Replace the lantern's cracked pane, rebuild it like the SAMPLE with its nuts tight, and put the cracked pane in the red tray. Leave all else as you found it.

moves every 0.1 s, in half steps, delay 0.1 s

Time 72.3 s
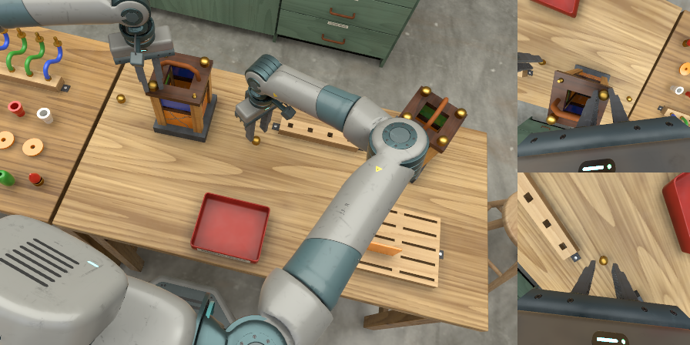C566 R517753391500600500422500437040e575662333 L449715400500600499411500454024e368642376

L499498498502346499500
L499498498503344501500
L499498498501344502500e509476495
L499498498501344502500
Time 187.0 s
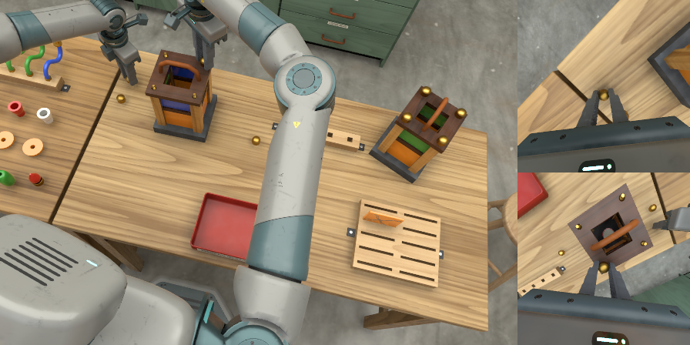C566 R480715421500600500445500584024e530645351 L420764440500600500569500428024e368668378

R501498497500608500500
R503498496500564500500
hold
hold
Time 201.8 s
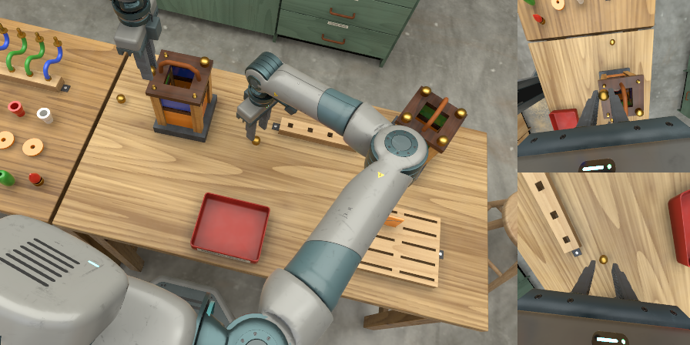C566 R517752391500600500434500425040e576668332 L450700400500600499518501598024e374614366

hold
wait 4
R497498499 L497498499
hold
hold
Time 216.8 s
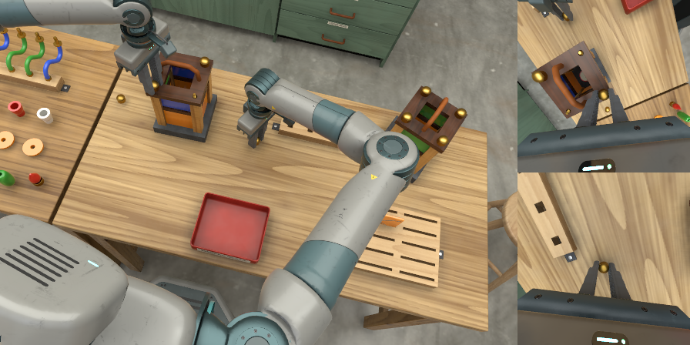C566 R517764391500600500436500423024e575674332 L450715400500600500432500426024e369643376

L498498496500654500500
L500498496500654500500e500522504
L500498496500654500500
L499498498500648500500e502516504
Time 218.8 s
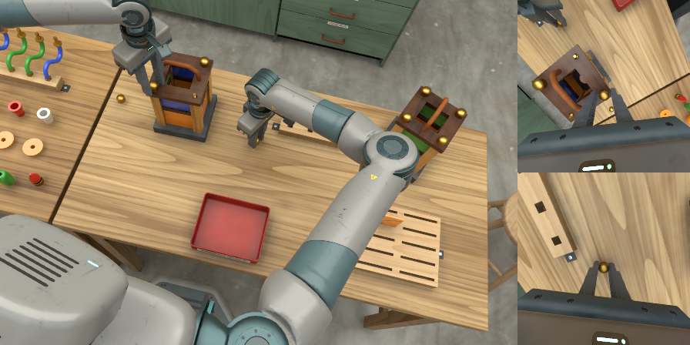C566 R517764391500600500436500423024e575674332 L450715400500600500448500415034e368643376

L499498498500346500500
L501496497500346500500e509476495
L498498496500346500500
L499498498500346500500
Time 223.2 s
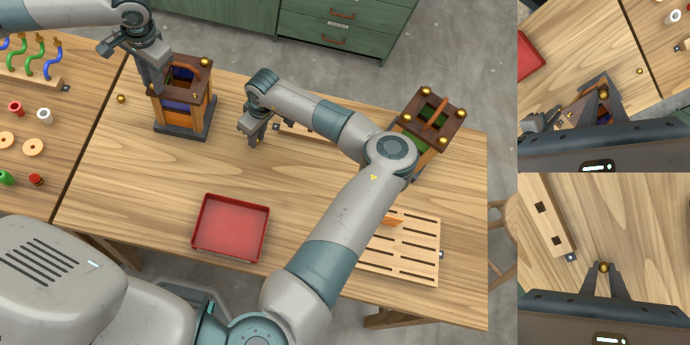C566 R517764391500600500436500423024e575674332 L450716400500600500424500565025e368648377

hold
hold
L499500498500506500500
hold
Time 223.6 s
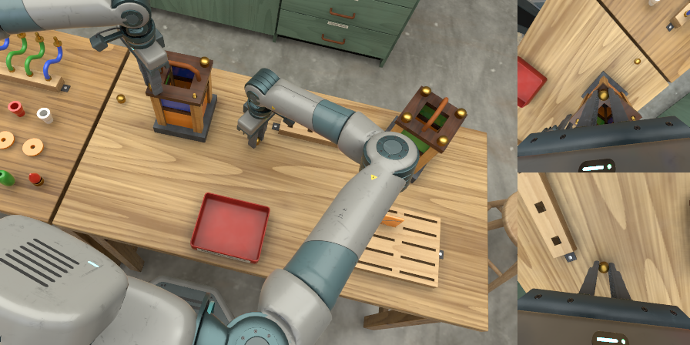C566 R517764391500600500436500423024e575674332 L450716400500600500437500578024e368649377

hold
L499498498500502500516
hold
hold
L501498497
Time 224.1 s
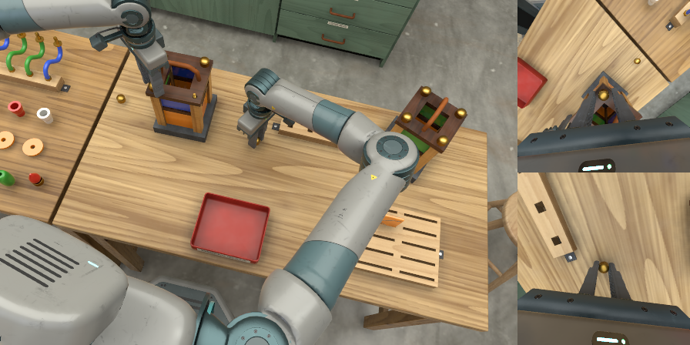C566 R517764391500600500436500423024e575674332 L450716400500600500438500578040e368649377

R499492498500498500500 L499492498
R496464497500492500500 L494460501500492500500
R490430498500480500500 L484428508500478500500
R478402500500448500500 L460428523500440500500e478462487
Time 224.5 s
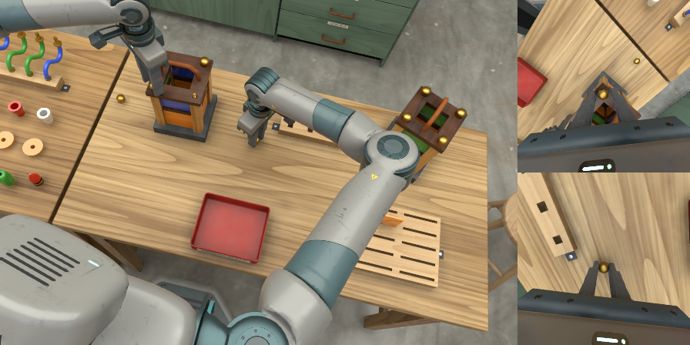C566 R517762391500600500438500422024e575673332 L449713401500600500436500577040e368648377

R462386501500414500500 L433450536500402500500e461474484
R450380503500388500500 L418484546500374500500e451486482
R443378506500372500500 L413510550500360500500e449498483
R440376506498366501500 L421536547500356500500e455508487
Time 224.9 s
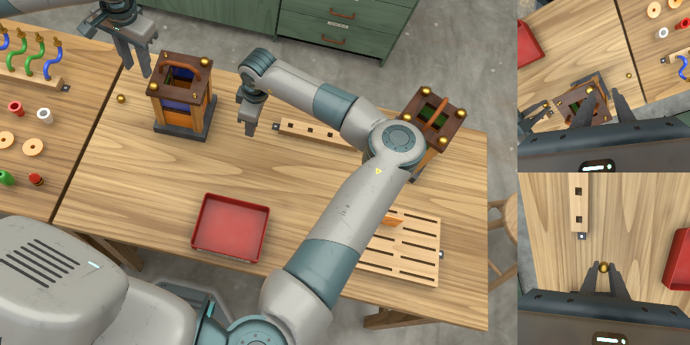C566 R510742391500600501486501401024e573662334 L438706407500600500404500527040e360643373

R442376505499364498500 L433554541500354500500
R441376503500362500500 L445574532501354502500
R441376503500362500500 L451590527501352502500
R441376503500362500500 L454598525501352502500e479542499
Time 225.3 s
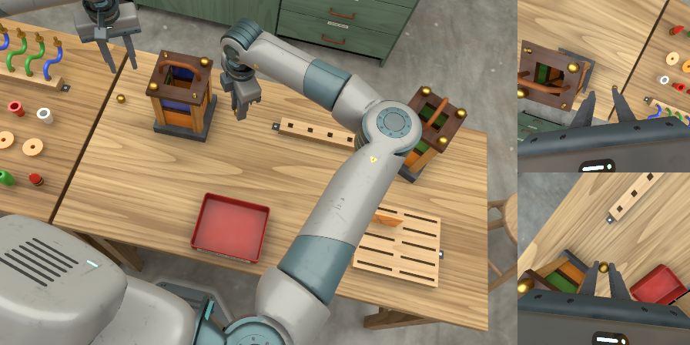C566 R501723392500600500557500418024e567653338 L429717414500600499413500451040e354647372

R442378505500362500500 L458604523501352502500e485544501
R440380506500362500500 L460604523500352500500e487546502
R436386506500362500500 L460604523500352500500e490550503
R422408506500362500500 L460604523501352502500e492550502
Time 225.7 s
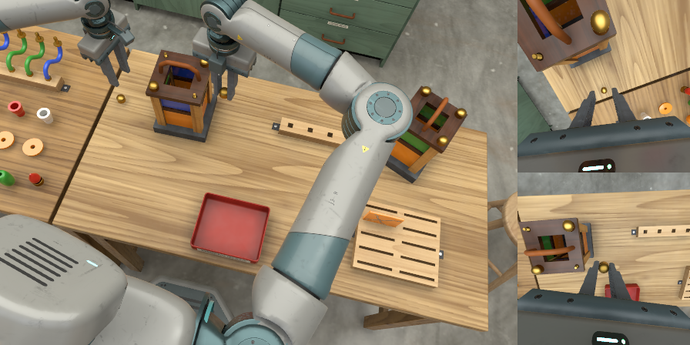C566 R493707394500600500595500469024e561646340 L423731417500600499465499406040e352652372

R410436508500366500500 L462602522501358502500e494548501
R414476508502386499500 L467598519503382501500e496548502
R428508505502412499500 L477588512502412499500e502542504
R453518501502444499500 L486560507502446499500e507532505
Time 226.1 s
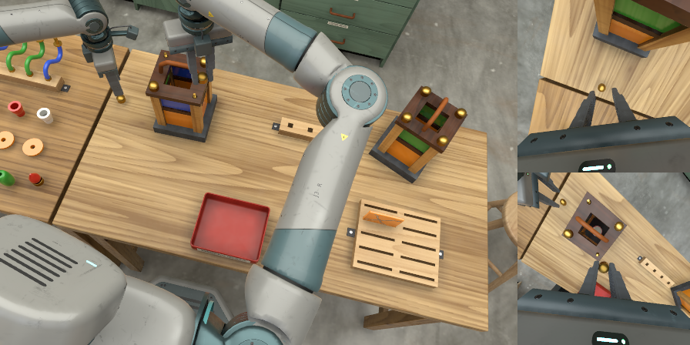C566 R478698395500600500591500542024e547642346 L416749421500600500541500409040e350661372

Le506518504
L499510498
hold
R501498497
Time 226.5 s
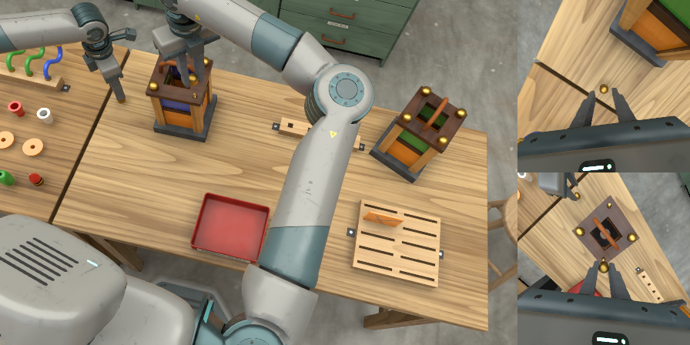C566 R475700396500600500585500553024e544644347 L415754422500600500552500414040e350663372

L501498497
R501504497 L501502497
R503526496 L503520496
R502552495 L504540498
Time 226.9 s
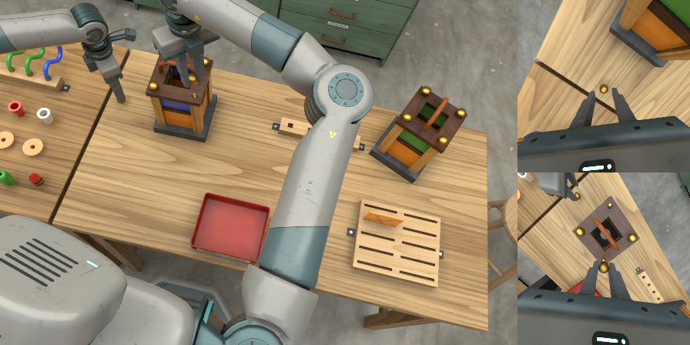C566 R475700396500600500585500553024e544644347 L415754422500600500552500415040e349663372

R503564496 L504554498
R503564496 L504556498
R503554496e504530504 L504540498
R503546496501508502500e504526504 L503522496500500500460
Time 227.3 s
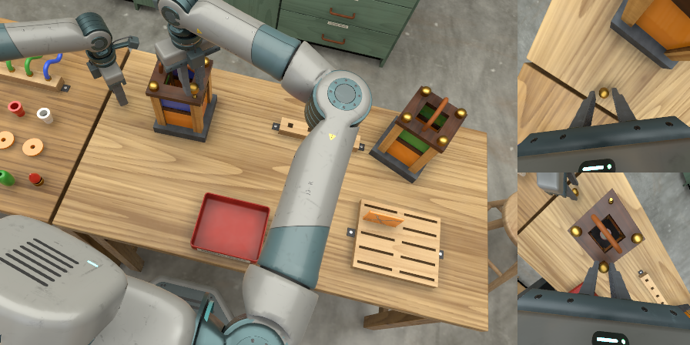C566 R475710395500600500585500553024e545649348 L416762422500600500552500414040e351667372

R503530496501546502500e502516504
R502516495501592502500e499506503
R500508496500626500500e496494500
R501502497500644500500
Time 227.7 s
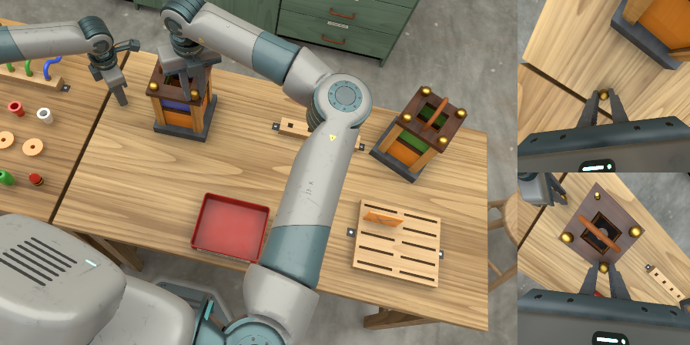C566 R475715395500600501598500518024e546651348 L416764422500600500552500415024e351668373

R499502498498650501500
R499502498498654501500
R499502498498656501500
R499502498501656502500
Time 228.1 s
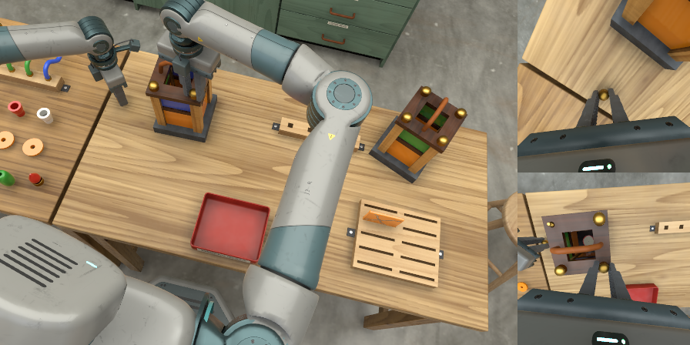C566 R475715395500600500586500449024e546649348 L416764422500600500552500414024e351668373

R499502498501656502500
R499502498501654502500e496488500
R499502498501654502500
R499502498501654502500
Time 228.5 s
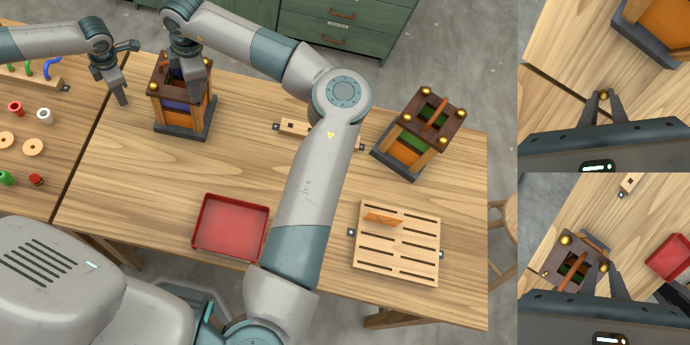C566 R475715395501600500520500402024e545647347 L416764422500600500552500414024e351668373

R499502498501656502500e495482498
R500502500501656502500
R500502500501656502500
R500502500501654502500
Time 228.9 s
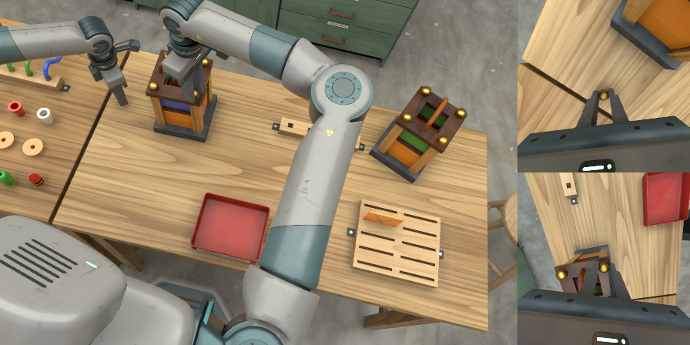C566 R475715395500600500441500420024e545644347 L416764422500600500552500414024e351668373

R502502499501654502500
R502502499501654502500
R502502499500656500500e491474496
R502502499500656500500
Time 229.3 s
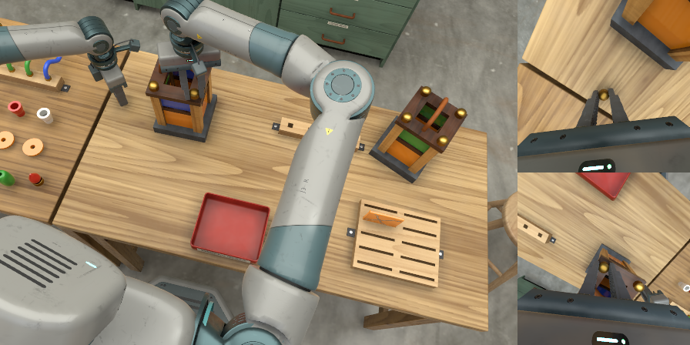C566 R475715395500600500401500490024e544641346 L416764422500600500552500414024e351668373

R502502499500656500500
R501502497500656500500
R501502497500654500500
R501502497500648500500
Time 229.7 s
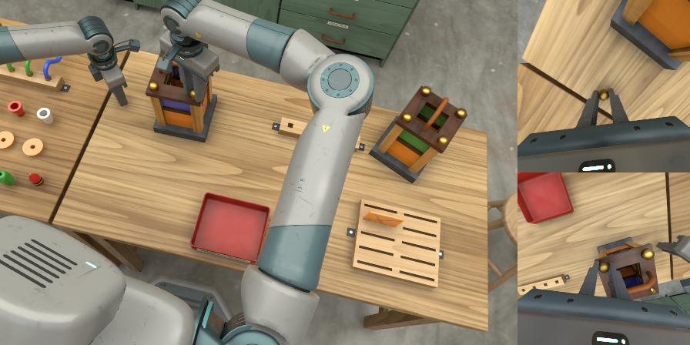C566 R475715396500600500426500567024e543636345 L416764422500600500552500414024e351668373

R501502497501608502500
R501502497501564502500
hold
R502502499
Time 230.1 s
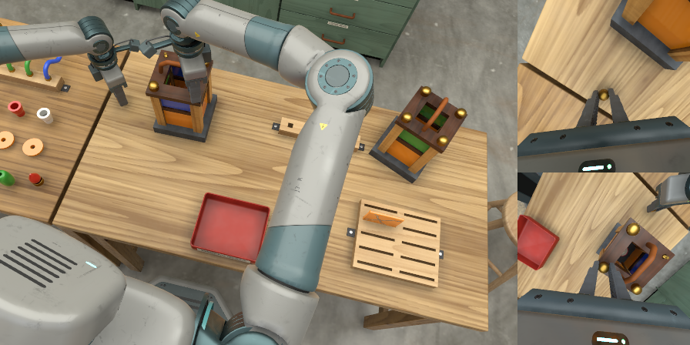C566 R475715395500600500473500596024e542632344 L416764422500600500552500414024e351668373

hold
hold
R502502499500454500510
R502502499500406500500
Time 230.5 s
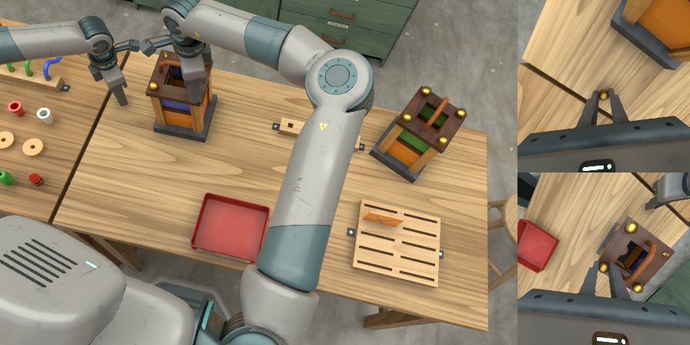C566 R475715395500600500475500597024e542632344 L416764422500600500552500414024e351668373

R501502497500368500500
R501498497500354500500
R501498497501348502500
R503498496500346500500e505528506
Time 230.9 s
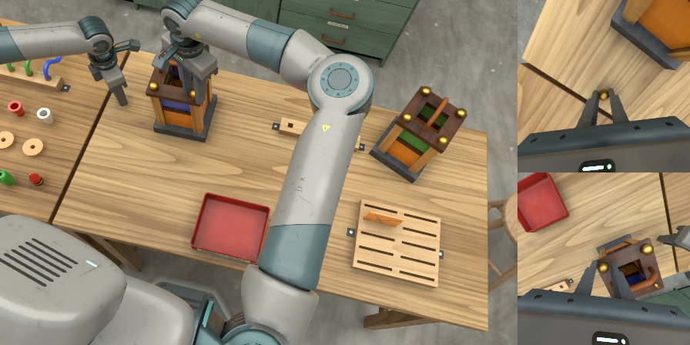C566 R475715396500600500420500561034e543636345 L416764422500600500552500414024e351668373

R501498497501346502500
R501498497500346500500
R501498497500346500500
R502498499500346500500
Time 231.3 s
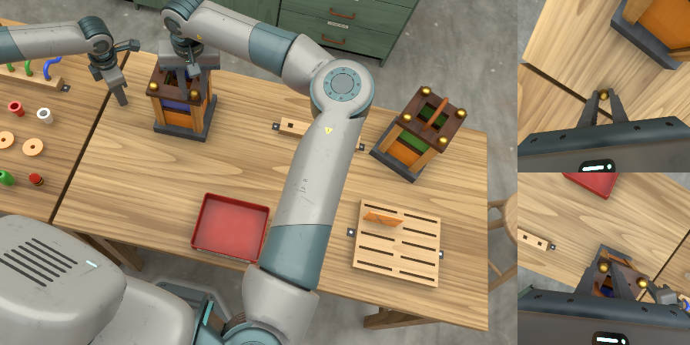C566 R475715396500600500404500472034e544641346 L416764422500600500552500414024e351668373

R501500497500346500500
R501498497501344502500
R503500496500344500500e502522504
R501498497500344500500
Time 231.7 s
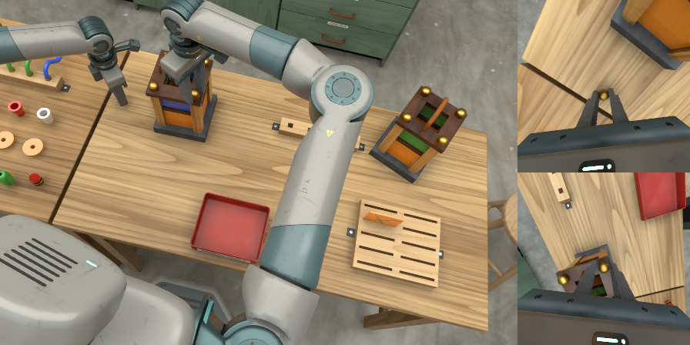C566 R475715395500600500448500415034e545644347 L416764422500600500552500414024e351668373

R502498499500346500500
R501498497500346500500
R501498497500346500500
R503500496500346500500
